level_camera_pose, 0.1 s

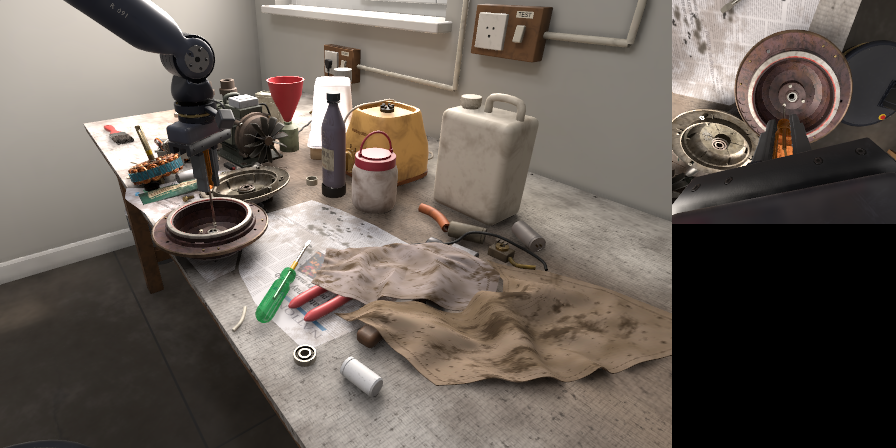R -240 334 748, 0 100 1, -42 1 -91, 19. Base. Camera 461, 0 49 87, 100 0 0
R440583437500600501458501409019 B500500500

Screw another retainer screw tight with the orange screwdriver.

R440584437500600501418500443000
